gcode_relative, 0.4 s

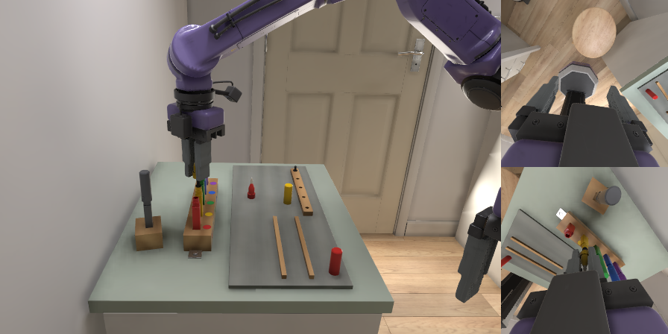R 536 -523 129, 0 0 -100, 33 -94 0, 17. L 475 -7 165, 0 0 -100, 0 -100 0, 94. Camera 834 57 421, -54 -74 -40, -82 58 3

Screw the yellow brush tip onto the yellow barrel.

T1 G91 G1 X-2.3 Y0.3 Z-9.3 A-2.3 B-3.7 C0.1 S0.4
